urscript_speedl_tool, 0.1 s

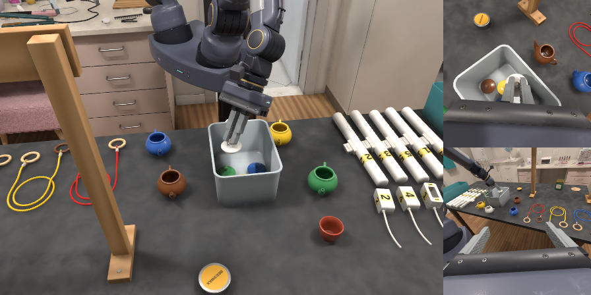R -456 337 1100, 49 37 -79, -86 3 -52, 110. L 8 506 637, -36 82 -44, -78 0 63, 10. Camera 1426, -2 64 77, 100 3 0

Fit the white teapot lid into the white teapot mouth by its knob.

speedl(in_tool([0.000, -0.002, -0.003, 0.00, 0.00, 0.00]), a=5) # right
rq_move(0) # right
speedl(in_tool([-0.101, 0.136, -0.177, -0.04, 0.01, 0.10]), a=5) # left
rq_move(254) # left
